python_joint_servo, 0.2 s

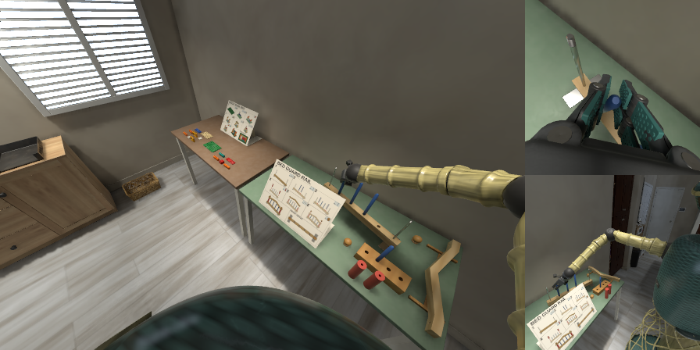R joints 96 28 51 82 -130 -38 -94, 990 -170 167, 65 -1 -76, -2 -100 0, 17. Torso joints 789. Base. Camera 128 28 883, 69 26 -68, 35 -94 0
arm.servo_j([1.682, 0.488, 0.891, 1.425, -2.261, -0.670, -1.640])
arm.gripper.move(0.017)
torso.move(0.789)
base.move(0.000, 0.000, 0.000)

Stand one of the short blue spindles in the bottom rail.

arm.gripper.move(0.032)
